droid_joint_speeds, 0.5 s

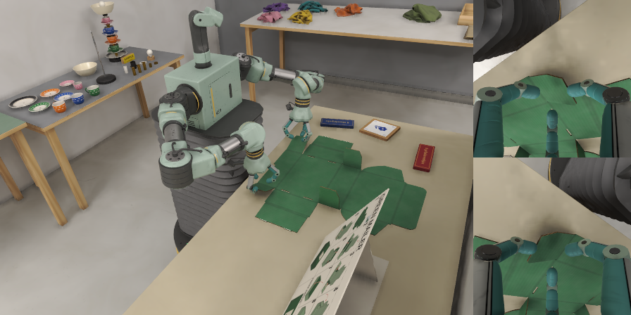R joints 89 53 -93 131 -119 93 140, 371 -183 44, 0 16 -99, -1 99 16, 46, tips 0 -34 134, 26 15 132, -26 15 132. L joints 61 42 -57 132 -144 130 127, 368 150 45, 0 -17 -99, -1 98 -17, 45, tips 0 34 134, 25 -14 133, -25 -14 133. Torso joints 253. Base. Camera 904 -1035 878, -49 66 -58, 84 54 -8

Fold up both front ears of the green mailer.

[0.07, -0.31, 0.12, -0.03, 0.05, 0.10, 0.25, 0.72, 0.000, 0.005, -0.002, 0.000, 0.000, 0.000, 0.000, 0.000, 0.000, 0.24, -0.31, -0.11, -0.08, 0.05, 0.06, 0.25, 0.73, 0.000, -0.004, -0.003, 0.000, 0.000, 0.000, 0.000, 0.000, 0.000, -0.004, 0.000, 0.000, 0.000]
